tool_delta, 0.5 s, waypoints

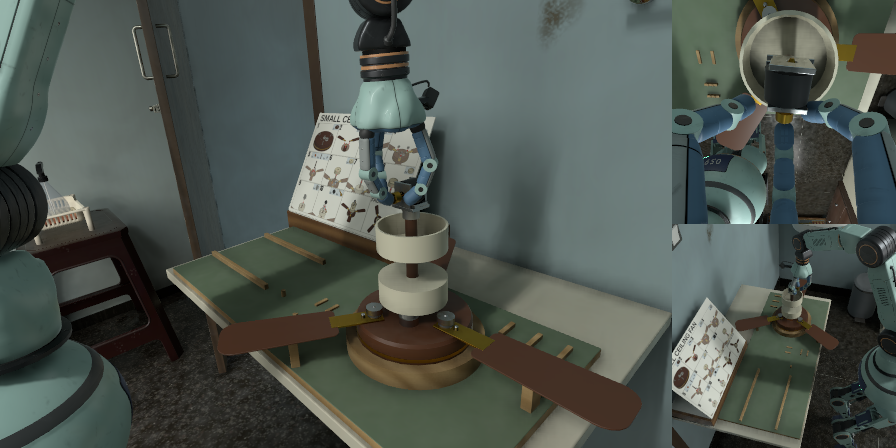R 60 165 544, 1 100 2, 21 1 -98, 29, tips 0 -37 147, 22 13 146, -5 3 145. Base. Camera 1198, -3 35 94, 100 8 0

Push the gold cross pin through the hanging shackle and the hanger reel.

R506497501499498500506t500499500i506503501m498501502 B500500500
